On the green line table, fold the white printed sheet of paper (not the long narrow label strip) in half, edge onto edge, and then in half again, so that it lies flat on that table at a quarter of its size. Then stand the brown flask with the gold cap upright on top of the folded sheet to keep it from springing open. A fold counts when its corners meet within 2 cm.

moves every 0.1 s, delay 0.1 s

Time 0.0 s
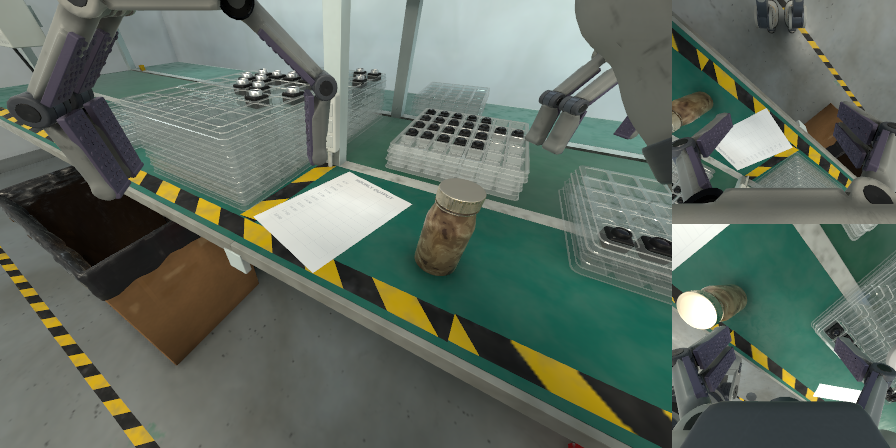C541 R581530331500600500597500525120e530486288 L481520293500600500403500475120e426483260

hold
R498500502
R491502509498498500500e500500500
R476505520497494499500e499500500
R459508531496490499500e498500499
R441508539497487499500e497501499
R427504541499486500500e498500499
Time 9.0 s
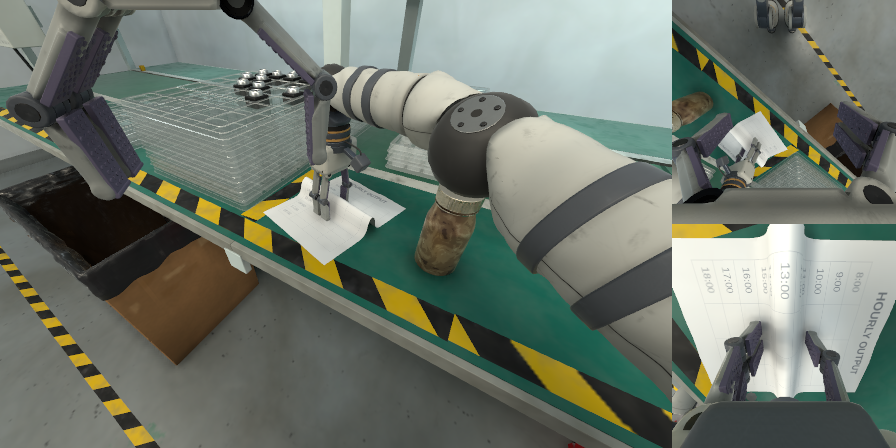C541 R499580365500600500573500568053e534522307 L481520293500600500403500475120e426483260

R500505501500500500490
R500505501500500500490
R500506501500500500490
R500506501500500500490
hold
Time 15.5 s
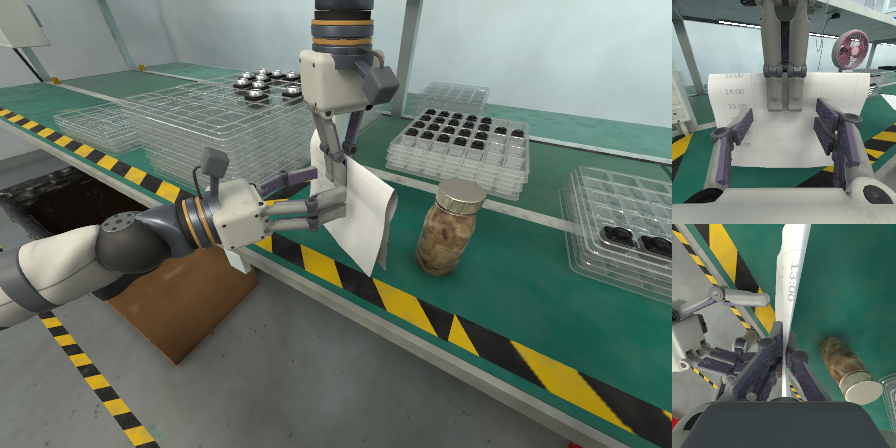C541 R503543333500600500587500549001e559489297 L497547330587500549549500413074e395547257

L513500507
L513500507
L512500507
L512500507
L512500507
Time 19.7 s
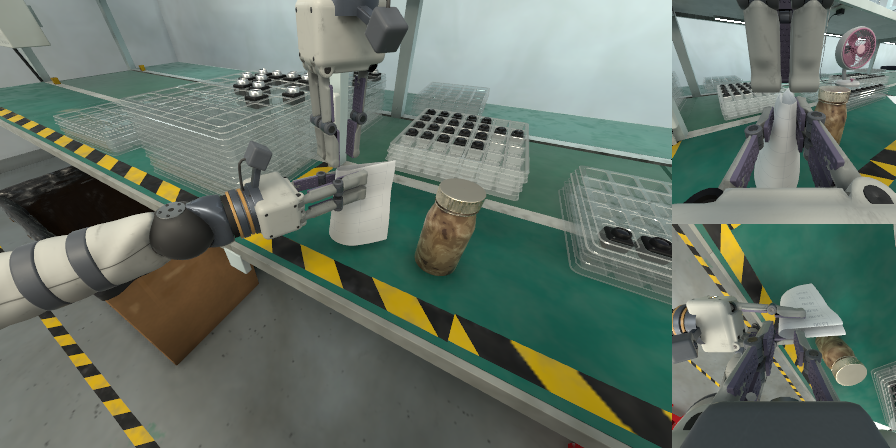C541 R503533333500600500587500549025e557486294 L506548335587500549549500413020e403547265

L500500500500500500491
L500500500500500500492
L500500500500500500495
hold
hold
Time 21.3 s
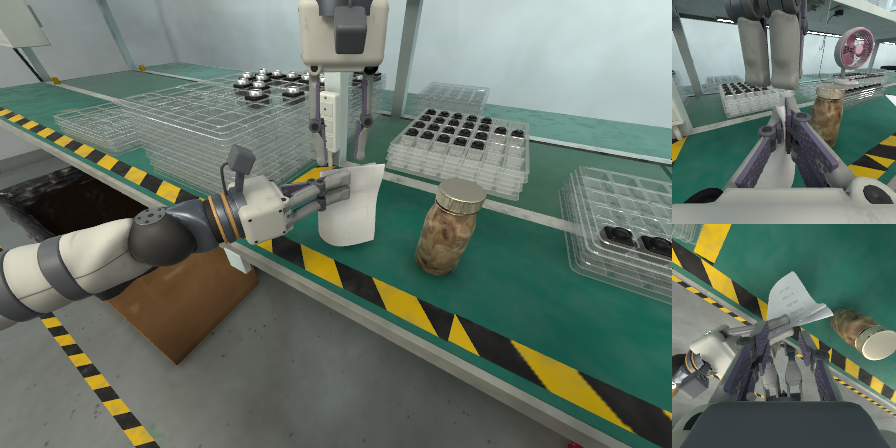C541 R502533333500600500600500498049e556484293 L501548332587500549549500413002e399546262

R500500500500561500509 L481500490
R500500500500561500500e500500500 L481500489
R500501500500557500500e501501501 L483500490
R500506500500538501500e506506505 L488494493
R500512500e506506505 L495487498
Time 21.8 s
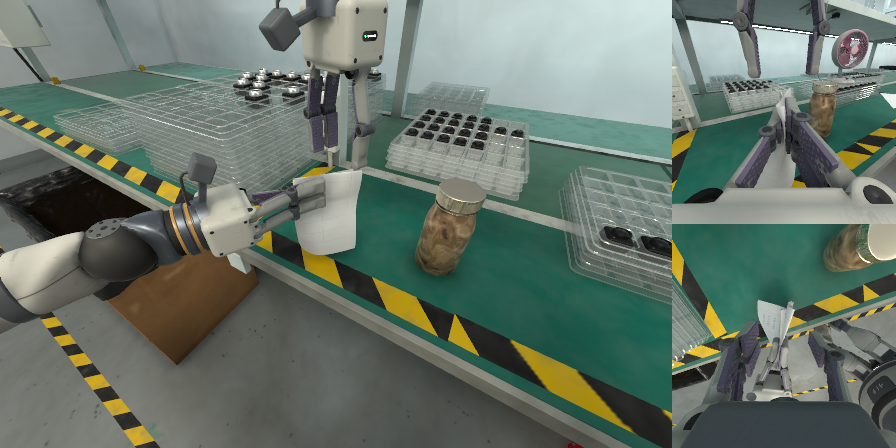C541 R503533333500600500555500417063e555483292 L492548328587500549549500413002e393547254

R500517500500503500500 L499484500
R501517500 L501483501
R500511500500500500500 L500489500
hold
R500501500
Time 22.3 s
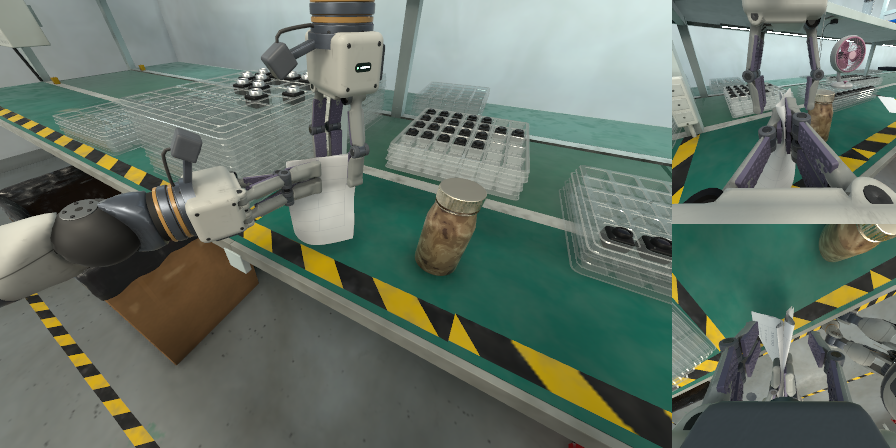C541 R503539333500600500549500413063e557485293 L491541327587500549549500413002e391541254

R500500500500500500460
R500500500500500500460
R500500500500500500460
hold
hold
R500500500500500500460
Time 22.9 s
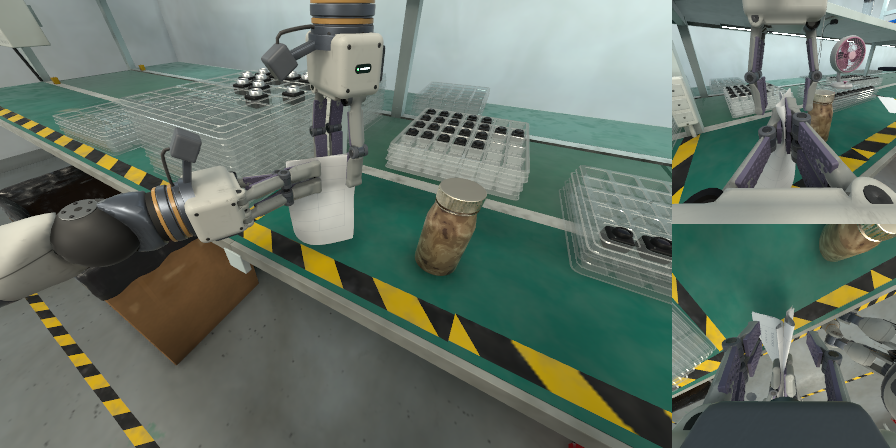C541 R503539333500600500549500413050e557485294 L491541327587500549549500413002e391541254

R500500500500500500461
hold
hold
hold
hold
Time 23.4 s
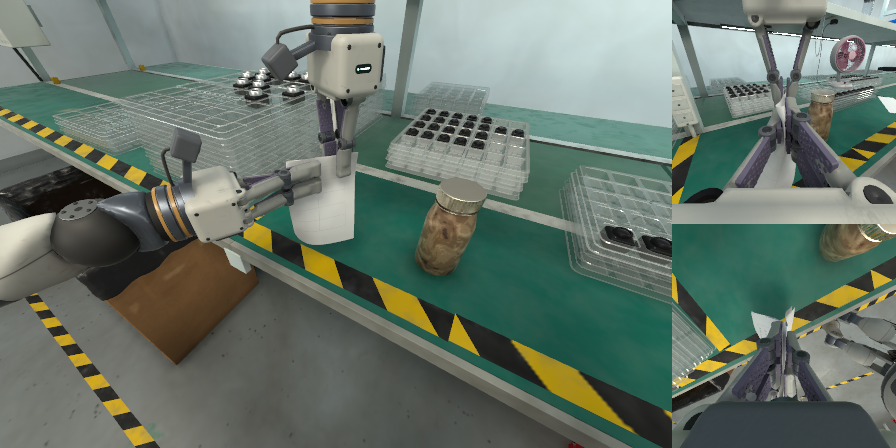C541 R503539333500600500549500413002e557485293 L491541327587500549549500413002e391541254

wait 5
L500500500500500500540
L500500500500500500540
L500500500500500500540
L500500500500500500540
L500500500500500500540
L500500500500500500540
L500500500500500500540
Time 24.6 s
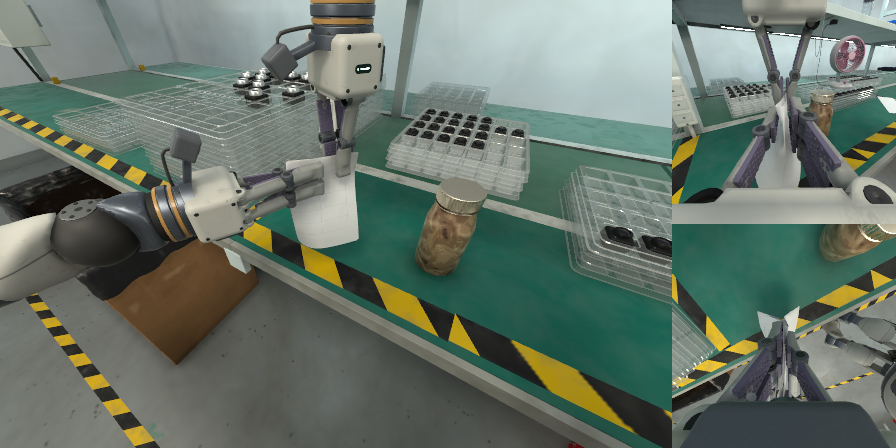C541 R503539333500600500549500413001e557485294 L491541327587500549549500413036e391541254

L500500500500500500540
L500500500500500500540
L500500500500500500540
L500500500500500500528
hold
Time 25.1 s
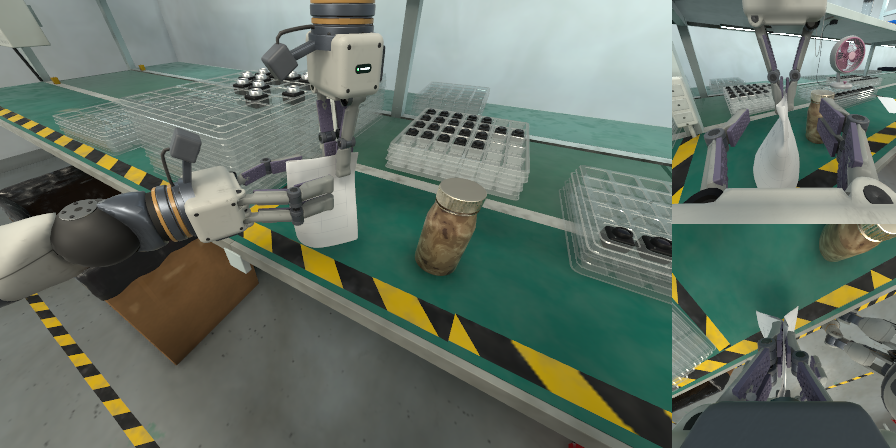C541 R503539333500600500549500413001e557485294 L491541327587500549549500413091e391541254

hold
hold
L500507500
L500521500
L500533500e504531495
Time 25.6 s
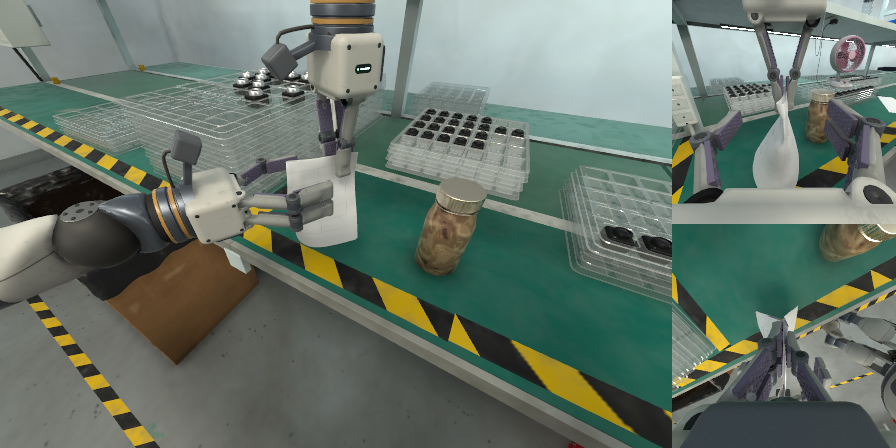C541 R503539333500600500549500413001e557485294 L491542327587500549549500413102e391542254

L499539500e506536494
L499539499e506535492
L499540499e507533492
L500531500e506525493
L500518500e504514496
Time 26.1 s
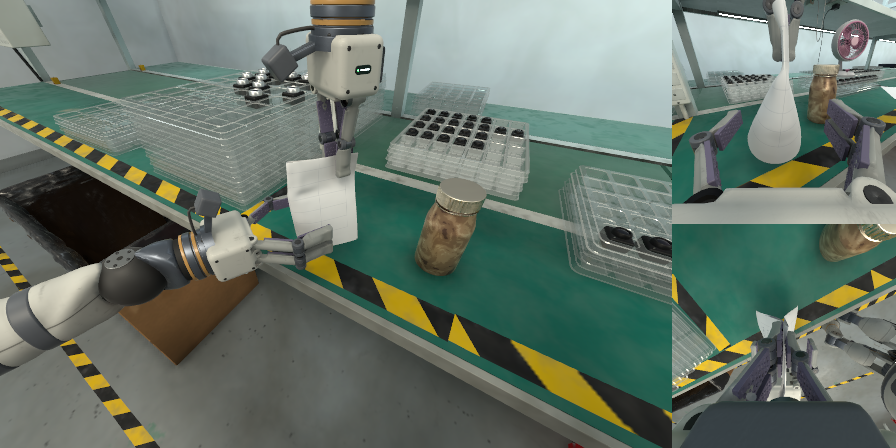C541 R503539333500600500549500413001e557485294 L491560327587500549549500413102e393557251

Le501504499
R500500500
L500500500500500500460
L500500500500500500460
L500500500500500500460
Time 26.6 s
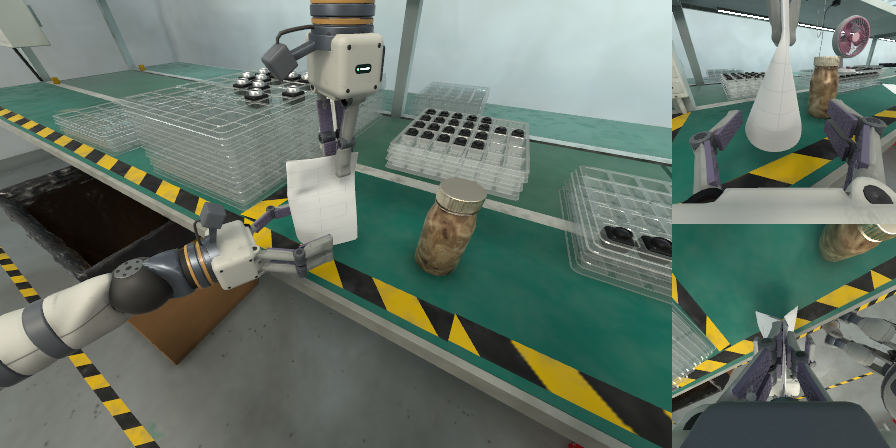C541 R503539333500600500549500413001e557485294 L491563327587500549549500413102e394560250

L500500500500500500460
L500500500500500500460
L500500500500500500490
L500500500500500500490
L500500500500500500490
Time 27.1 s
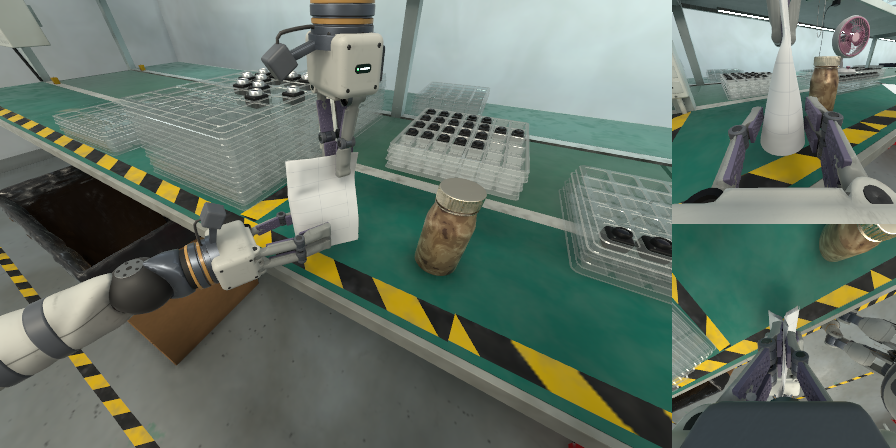C541 R503539333500600500549500413001e557485294 L491563327587500549549500413045e394560250

L500500500500500500490
L500500500500500500490
L500500500500500500490
L500500500500500500490
L500500500500500500490
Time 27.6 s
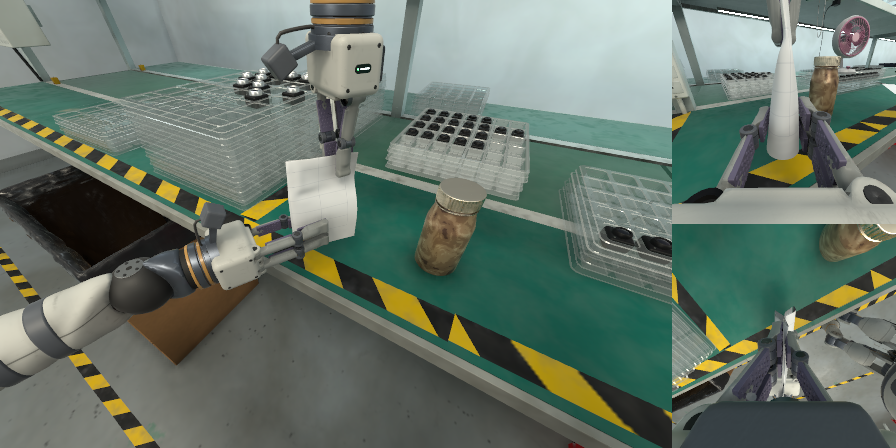C541 R503539333500600500549500413001e557485294 L491563327587500549549500413034e394560250

L500500500500500500490
L500500500500500500490
L500500500500500500490
L500500500500500500490
L500500500500500500490
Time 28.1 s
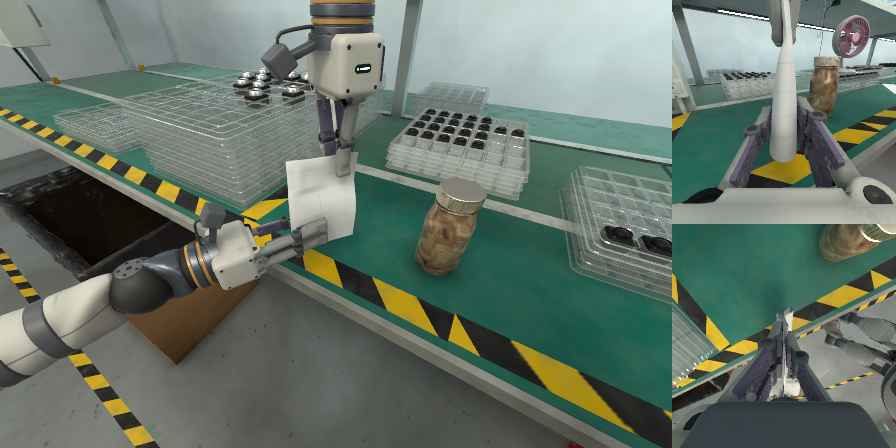C541 R503539333500600500549500413001e557485294 L491563327587500549549500413032e394560250

L500500500500500500490
L500500500500500500490
L500500500500500500490
L500500500500500500490
L500500500500500500490
L500500500500500500490
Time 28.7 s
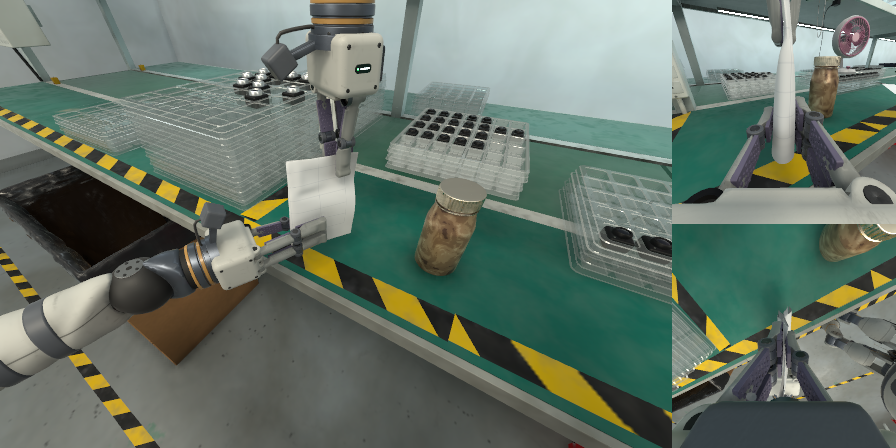C541 R503539333500600500549500413001e557485294 L491563327587500549549500413023e394560250

L500500500500500500493
L500500500500500500494
hold
L500500500500500500495
hold
hold
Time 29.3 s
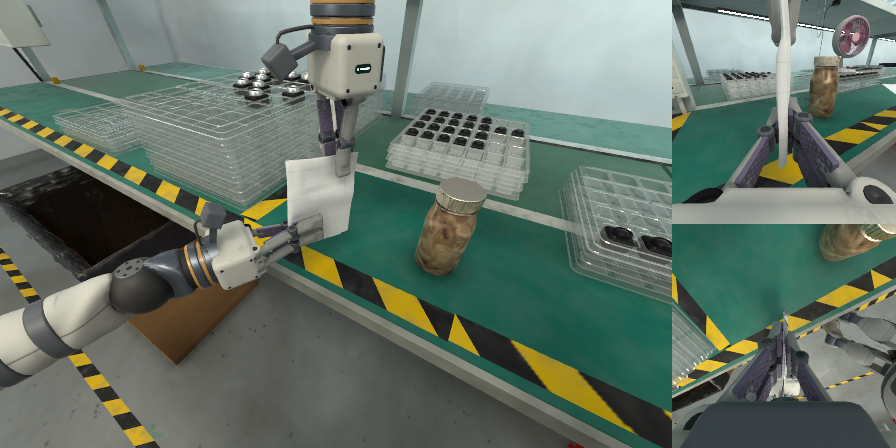C541 R503539333500600500549500413001e557485294 L491563327587500549549500413005e395560250

hold
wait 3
L500500500500500500540
L500500500500500500540
L500500500500500500540
L499500500500500500540
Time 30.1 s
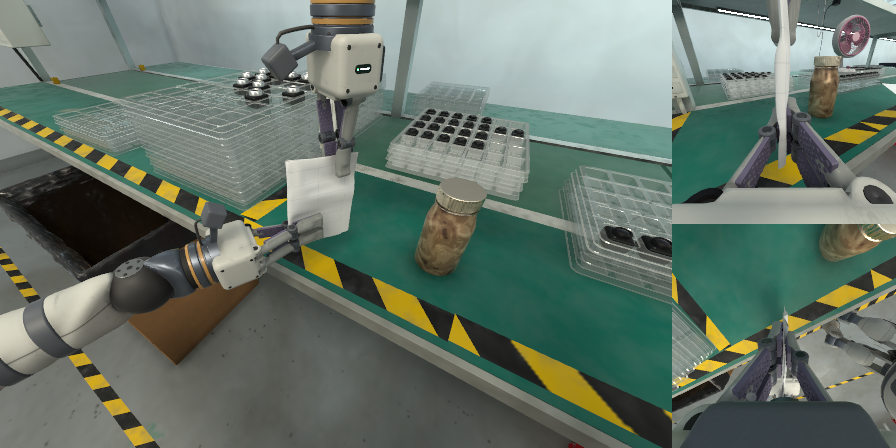C541 R503539333500600500549500413002e557485294 L491563327587500549549500413002e395560250

L499500500500500500540
L500500500500500500532
hold
hold
hold
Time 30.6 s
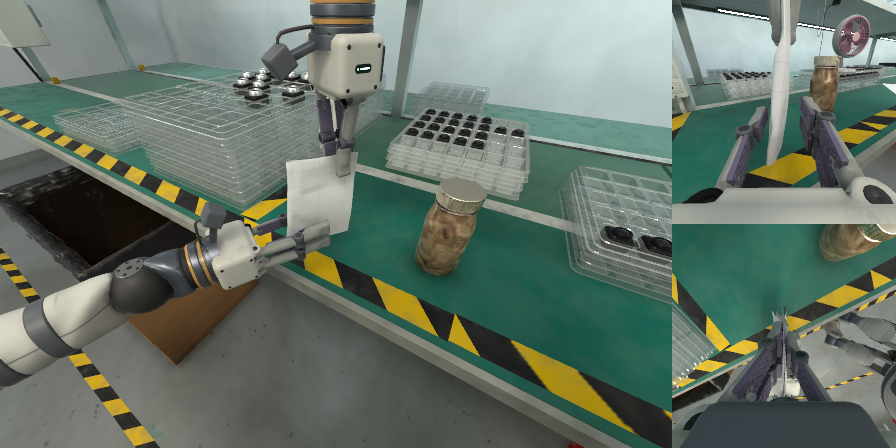C541 R503539333500600500549500413001e557485294 L491563327587500549549500413043e395560250

hold
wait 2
L492500495
L478500488
L466499481
L462499479
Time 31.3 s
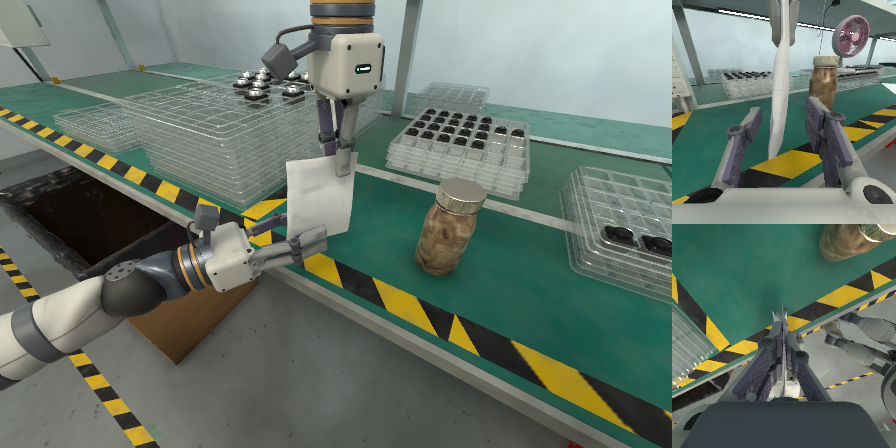C541 R503539333500600500549500413001e557485293 L488563325587500549549500413056e392560247

R499501502500496498500 L460496476500501500500
R498502506500489495500 L456494472500503500500e480491457
R497503510500483492500 L453490468500504500500e481487454
R496504511500480490500 L452489467500504500500
R497504512500480490500 L453487467500504499500
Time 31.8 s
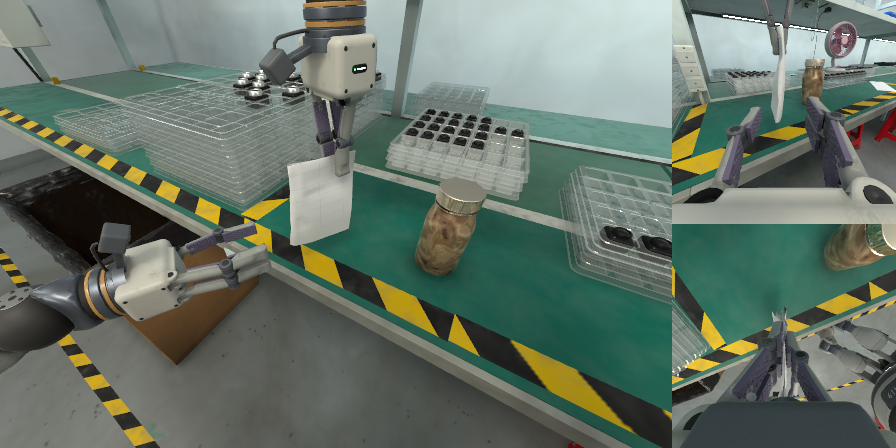C541 R502540335505600500559497419002e553486295 L468561313588500547547500412056e383556228

R496504512500480490500 L453486467500504499500
R497504512500480490500 L452486466500505499500
R496504511501480490500 L453486466501505500500
R497504512501480490500 L453486467501505500500
R497504512501480490500 L453486467501505500500
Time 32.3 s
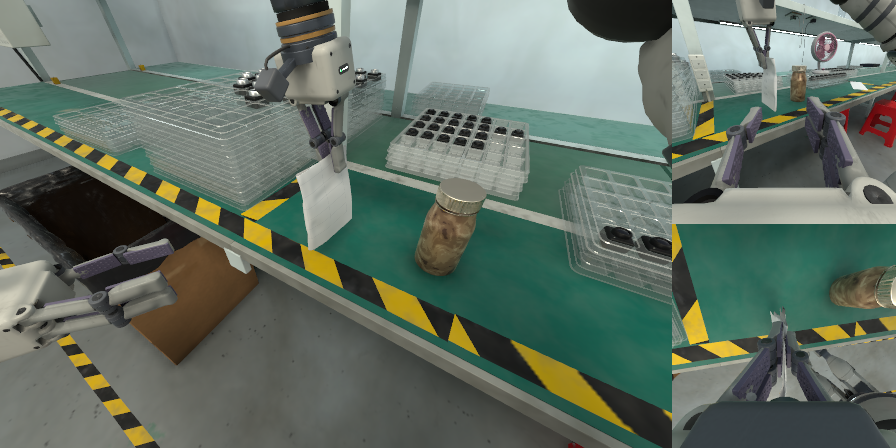C541 R500542341520598504581485443002e541491296 L446555297591500542542500409056e377542208

R496504512500480490500 L461489473500504499500
R496504512500480490500 L478494485
R496504512501480490500
R496504512501480490500
R496504512501480490500
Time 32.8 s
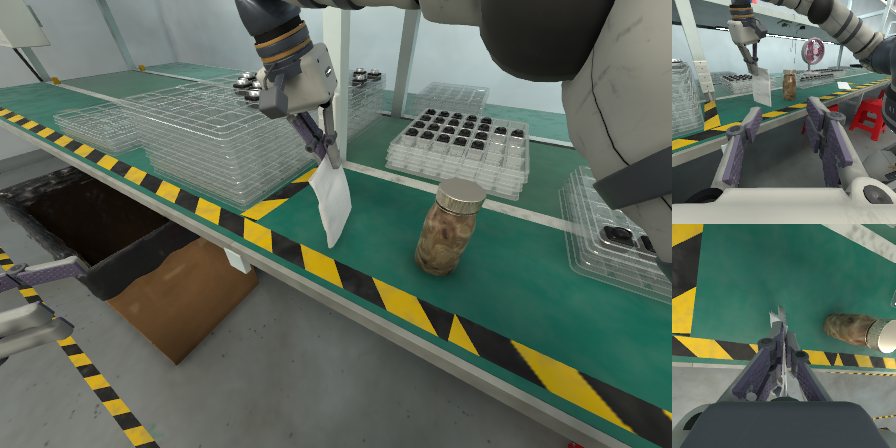C541 R499543346534593513591471471002e531495296 L431550287592500538538500408056e378534199

R496504512500480490500e488510500
R496504512500480490500e491509501
R496503512500480491500
R496503512500480490500 L500500499
R496504512501480490500
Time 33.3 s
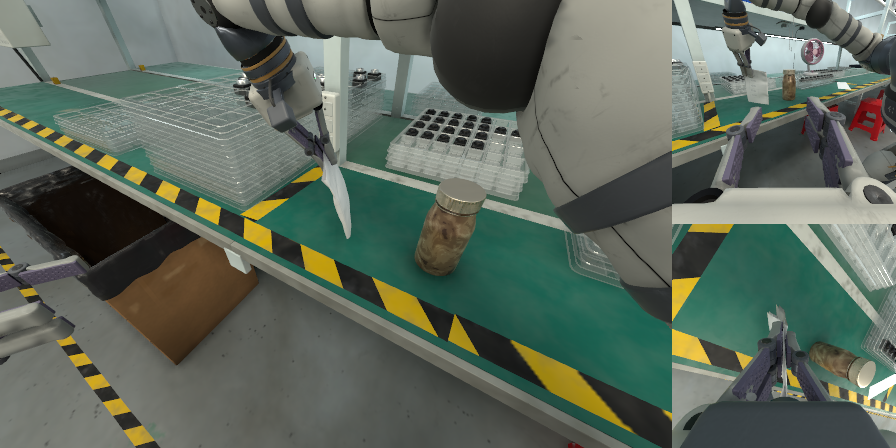C541 R497545352542587525590456501001e525499295 L431551287592500538538500408056e378534200

R496504512501480490500
R495503512500480491500
R495503512500480491500
R496503512500480491500
R496504513500480490500
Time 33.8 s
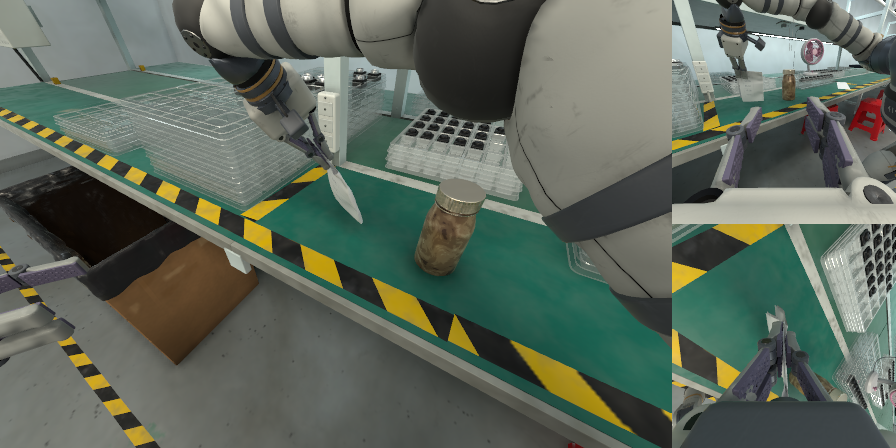C541 R495547358545580539577443529001e523500295 L431551287592500538538500408056e378534200

R496504512500481490500
R495506512501481489500
R495507512503481489500
R496510511504481489500
R496515510505483488500e503502502
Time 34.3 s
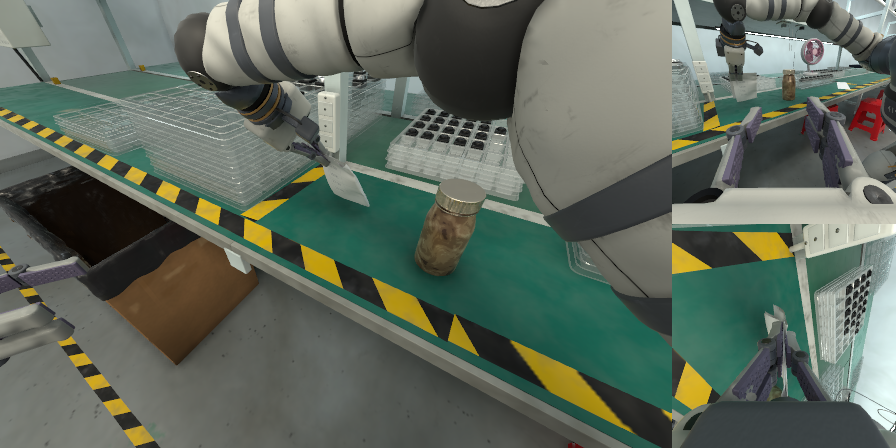C541 R493550364543572554553431549001e523500295 L431551287592500538538500408056e378534200

R497521508508487487500e497507502
R498528506513491486500e489513500
R499532503516495487500e482518498
R498537499517498489500e479530501
R497536496514500492500e483535504
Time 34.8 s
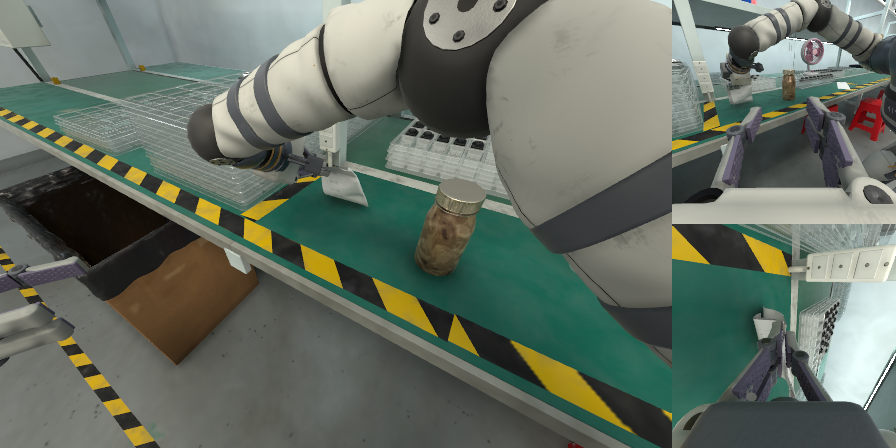C541 R492560367545552573527415545001e520504295 L431551287592500538538500408056e378534200

R496533493509500495500e490533506
R495529492505500497500e494529505
R494527490e496526505
R495522491e499520503
Re501511503
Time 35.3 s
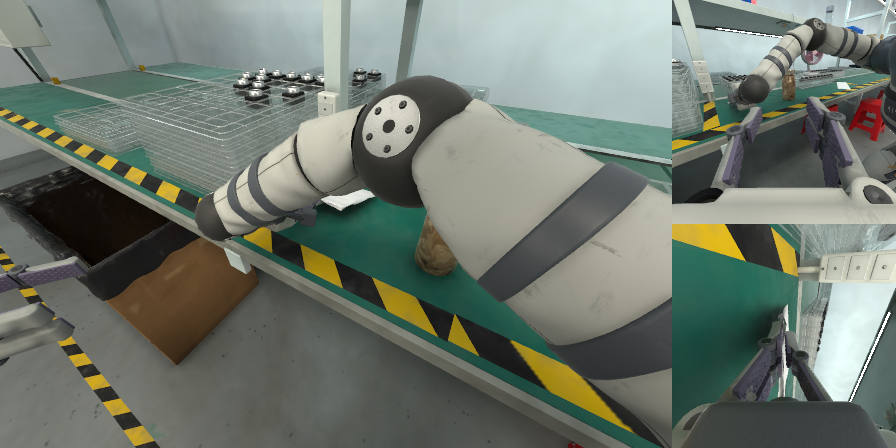C541 R489575364548537579520407532001e515518297 L431550287592500538538500408056e378534199

hold
hold
hold
R500496501498500501514
R500493501496500502531
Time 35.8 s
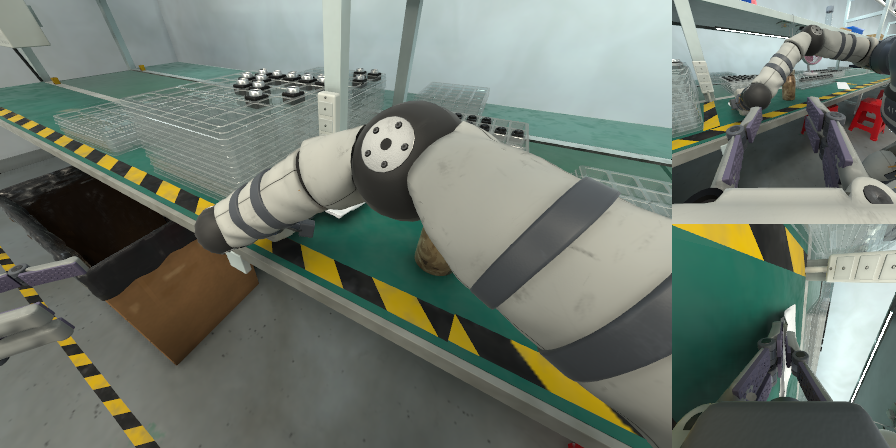C541 R489578363548537579520407532001e515521298 L431551287592500538538500408056e378534200

R501490502491500506500
R501490502486500509540
R502493502483500510535
R501496501482500510523
R500497501483500511500
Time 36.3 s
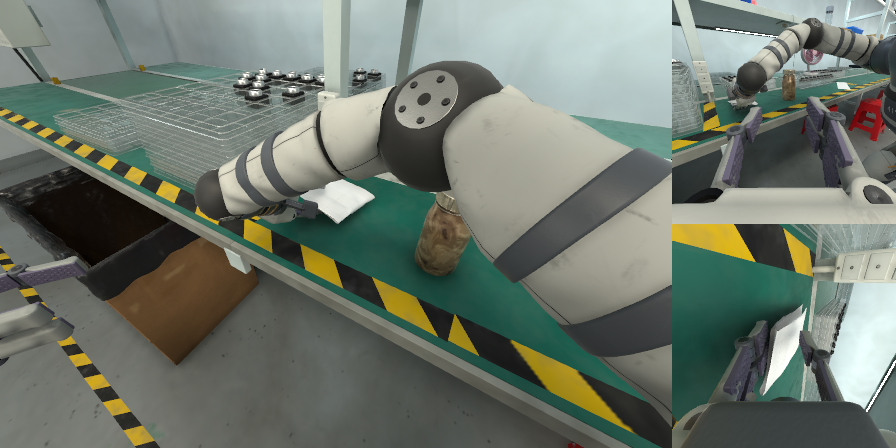C541 R489574364544554572528416546043e521515300 L431551287592500538538500408056e378534200

R500497500483500511514
R499497498483500511500
R497495496483500511524
R493489490485500510500
R490482484489500507524
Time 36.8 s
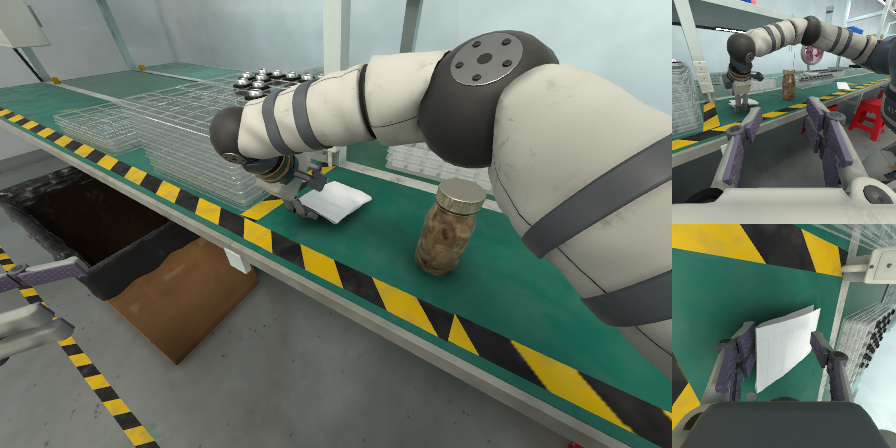C541 R489572363532579553541438567076e529512302 L431551287592500538538500408056e378534199

R488472480496500502500e499487495
R489466481502500498500
R493474488
hold
hold
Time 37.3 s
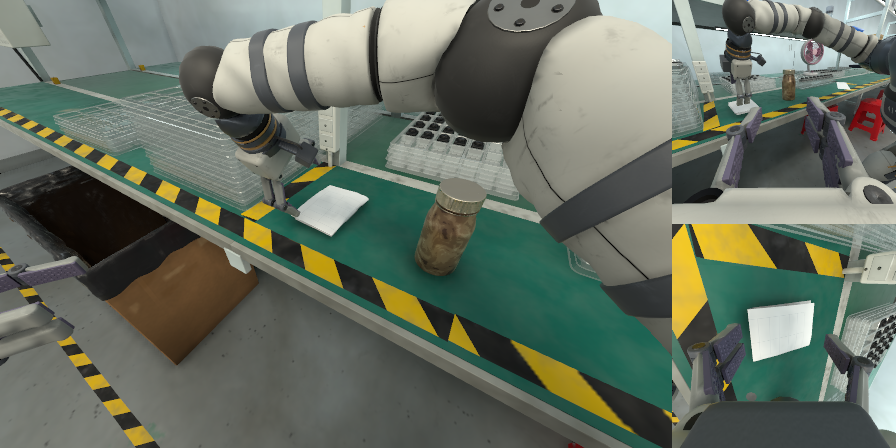C541 R484560355528583548543444571100e529505300 L431550287593500538538500407056e378534200

R500501500
hold
hold
R517493492500499507500
R535487483500497515503
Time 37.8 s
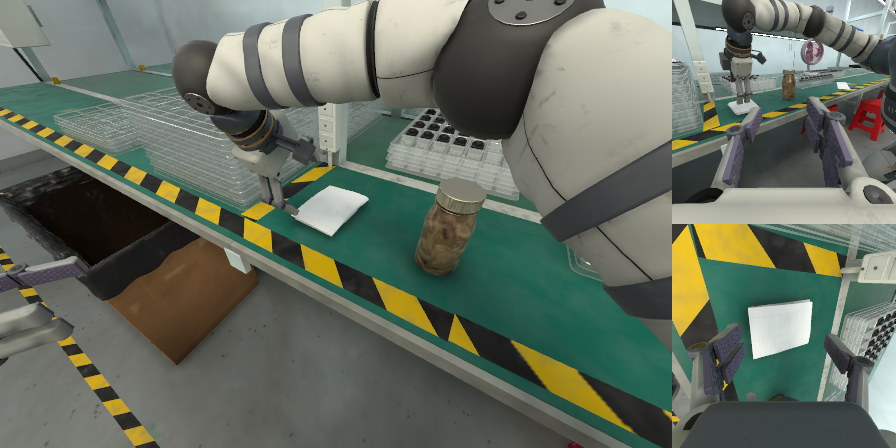C541 R484560355529583548543444571100e529505300 L431550287592500538538500408056e378534199

R549481476500496520500e596471505
R549481474499496521504
R547481474498496521500
R548481474498496521500
R548481474497496520500e588518478
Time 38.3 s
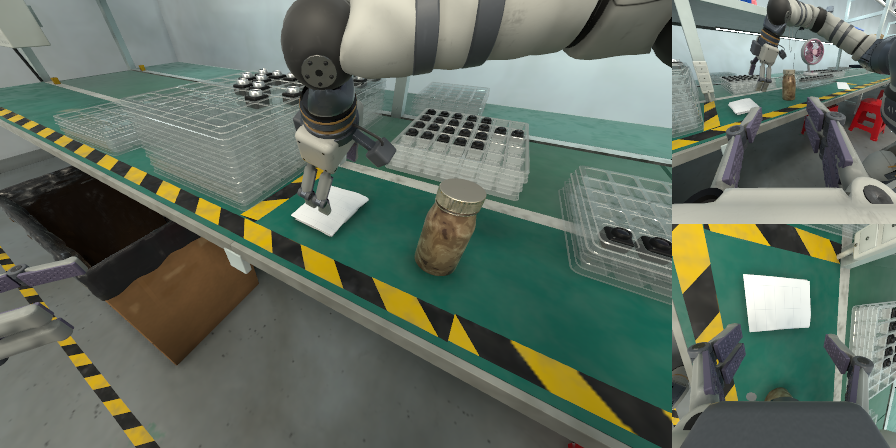C541 R503553345501587550553457573100e567495300 L431551287592500538538500408056e378534199

R547481474498496520500e583531473
R547482475498496520500e577541468
R549482475498496520500e571546460
R549481476498496520500
R548482476498496520500
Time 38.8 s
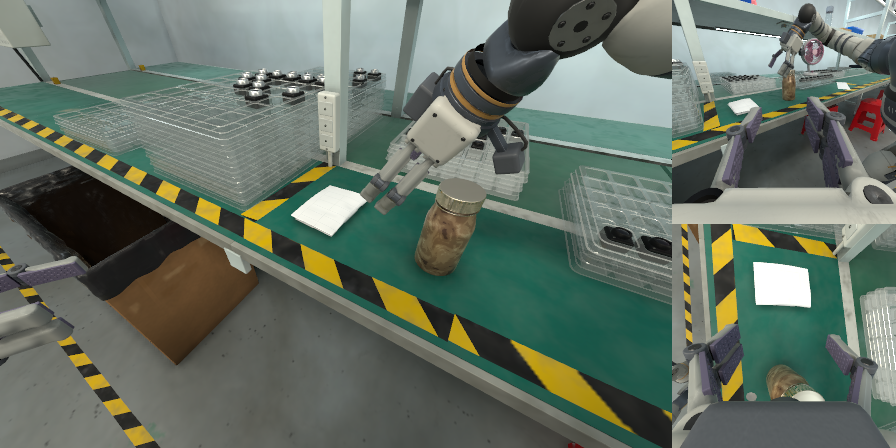C541 R525544333469583547558478578104e607509286 L431551287592500538538500408056e378534200

R548482475499496520500
R548486475499496519500
R546503479499497515500
R541522484499498511500
R534540489e510533450
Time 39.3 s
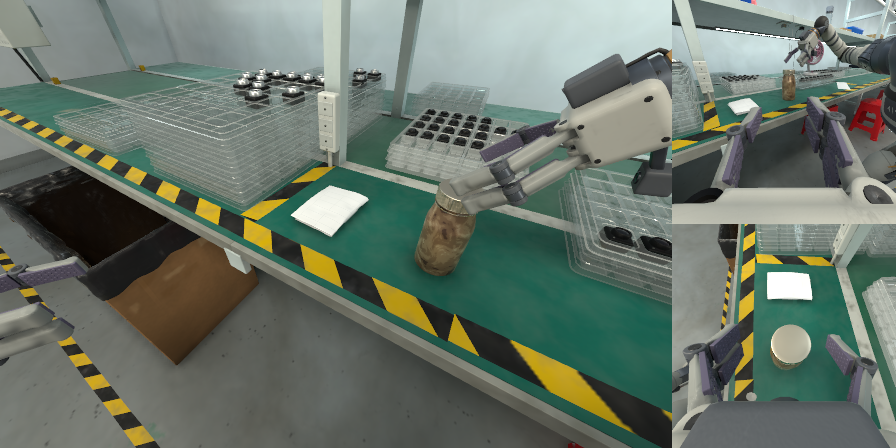C541 R548537322442569543557496582104e626530259 L431551287592500538538500408056e378534200

R528546492e505522456
R518533495e502512473
R508515498
hold
hold
